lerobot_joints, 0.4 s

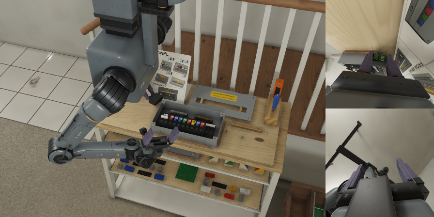R joints -43 23 -21 131 44 73 143, 240 -246 582, 38 0 92, 73 61 -31, 94. L joints -48 56 -70 81 59 7 50, -90 393 83, 54 -15 -82, 28 96 1, 39. Torso joints 716. Base. Camera 561 -1066 1625, -25 65 -72, 94 34 -3
{"right_j1.pos": -43.2, "right_j2.pos": 22.7, "right_j3.pos": -20.7, "right_j4.pos": 130.5, "right_j5.pos": 44.1, "right_j6.pos": 72.5, "right_j7.pos": 142.8, "right_grip.pos": 100, "left_j1.pos": -48.2, "left_j2.pos": 55.9, "left_j3.pos": -70.3, "left_j4.pos": 80.7, "left_j5.pos": 59.1, "left_j6.pos": 7.5, "left_j7.pos": 50.5, "left_grip.pos": 42, "t1.pos": 716.0, "forward.pos": 0.0, "left.pos": 0.0, "turn_left.pos": 0.0}

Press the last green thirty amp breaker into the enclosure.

{"right_j1.pos": -43.2, "right_j2.pos": 22.7, "right_j3.pos": -20.7, "right_j4.pos": 130.5, "right_j5.pos": 44.1, "right_j6.pos": 72.5, "right_j7.pos": 142.8, "right_grip.pos": 100, "left_j1.pos": -56.1, "left_j2.pos": 66.4, "left_j3.pos": -71.7, "left_j4.pos": 97.3, "left_j5.pos": 67.1, "left_j6.pos": 5.4, "left_j7.pos": 45.6, "left_grip.pos": 32, "t1.pos": 716.0, "forward.pos": 0.2, "left.pos": -0.1, "turn_left.pos": 0.0}
